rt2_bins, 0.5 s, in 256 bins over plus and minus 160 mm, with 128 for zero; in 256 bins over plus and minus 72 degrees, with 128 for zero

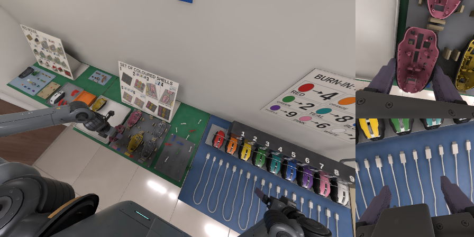R 296 -403 147, 34 0 -94, 0 -100 0, 94. L 244 471 70, 1 0 -100, -1 -100 0, 65. Base. Head 25 66. Camera 214 25 794, 37 17 -91, 42 -91 0

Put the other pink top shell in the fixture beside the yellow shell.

0 128 128 128 128 128 128 0 128 111 126 127 128 129 88 128 128 128 128 128
